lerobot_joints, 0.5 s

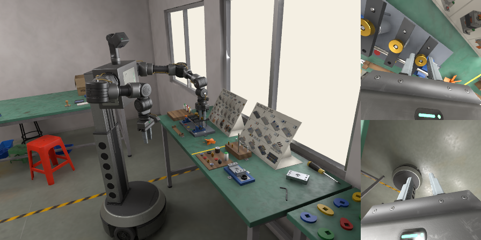R joints 114 71 -120 131 -80 2 -22, 364 -433 217, 0 0 -100, -17 -98 0, 41. L joints 86 17 -108 67 -71 4 12, 610 200 102, 0 0 -100, 78 -63 0, 33. Torso joints 809. Base. Camera 802 -1638 810, -19 91 -36, 98 17 -7
{"right_j1.pos": 114.4, "right_j2.pos": 70.7, "right_j3.pos": -119.6, "right_j4.pos": 130.6, "right_j5.pos": -80.1, "right_j6.pos": 2.0, "right_j7.pos": -21.9, "right_grip.pos": 37, "left_j1.pos": 86.4, "left_j2.pos": 17.4, "left_j3.pos": -108.2, "left_j4.pos": 67.2, "left_j5.pos": -70.7, "left_j6.pos": 4.2, "left_j7.pos": 12.3, "left_grip.pos": 30, "t1.pos": 808.6, "forward.pos": 0.0, "left.pos": 0.0, "turn_left.pos": 0.0}

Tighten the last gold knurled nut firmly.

{"right_j1.pos": 114.3, "right_j2.pos": 70.6, "right_j3.pos": -119.6, "right_j4.pos": 130.5, "right_j5.pos": -80.0, "right_j6.pos": 1.8, "right_j7.pos": -22.0, "right_grip.pos": 37, "left_j1.pos": 86.0, "left_j2.pos": 17.4, "left_j3.pos": -107.5, "left_j4.pos": 67.1, "left_j5.pos": -71.2, "left_j6.pos": 3.4, "left_j7.pos": 80.5, "left_grip.pos": 30, "t1.pos": 809.6, "forward.pos": 0.0, "left.pos": 0.0, "turn_left.pos": 0.0}
